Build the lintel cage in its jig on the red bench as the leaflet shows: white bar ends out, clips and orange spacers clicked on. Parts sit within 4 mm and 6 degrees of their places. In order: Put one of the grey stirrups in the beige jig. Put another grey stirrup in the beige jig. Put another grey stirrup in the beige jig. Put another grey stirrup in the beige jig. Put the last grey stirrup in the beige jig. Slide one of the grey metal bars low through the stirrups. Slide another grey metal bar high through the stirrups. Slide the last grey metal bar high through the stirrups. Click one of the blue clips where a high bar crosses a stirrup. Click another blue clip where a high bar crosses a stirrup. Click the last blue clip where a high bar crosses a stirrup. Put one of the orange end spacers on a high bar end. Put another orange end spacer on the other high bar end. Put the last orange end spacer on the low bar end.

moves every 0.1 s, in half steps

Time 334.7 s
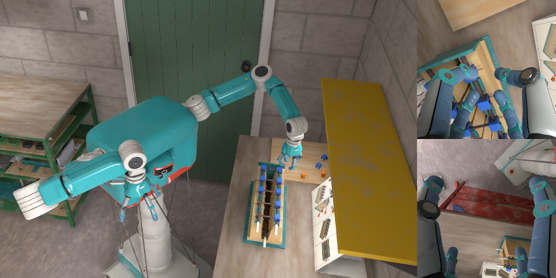C539 R447730450500600501568499573126t500427623i572500623m500572623r428500623e382698427 L591777554500600505596498526033t500523623i524500624m500477623r477500623e560705613

L558536575486470499500e492524559
L560538577486470499500e491524554
L561536578488470499500e491522544
L565532576488470499500e494520531
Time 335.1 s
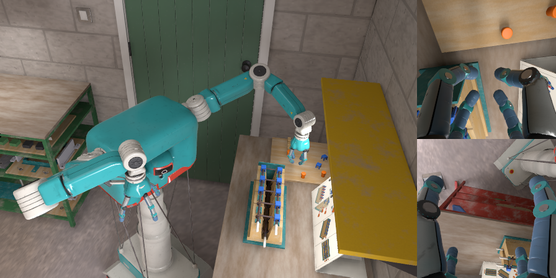C539 R447730450500600501568499573126t500427623i572500623m500572623r428500623e382698427 L604785570501600495588502548033t500523623i524500624m500477623r477500623e559710625

L569528571490470500500
L574524568493470499500
L581522565493468499500
L582518561494470498500
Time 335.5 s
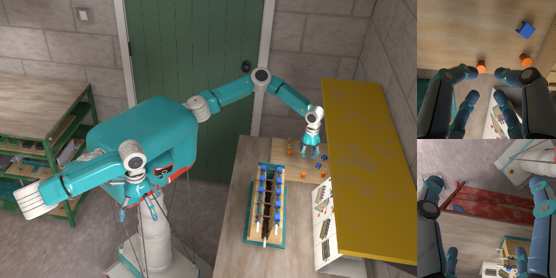C539 R447730450500600501568499573126t500427623i572500623m500572623r428500623e382698427 L622791585503599489574506567033t500523623i524500624m500477623r477500623e560715626

L580516557496472499500
L575516550497474500500
L559524538497478500500
L540532523498486499500
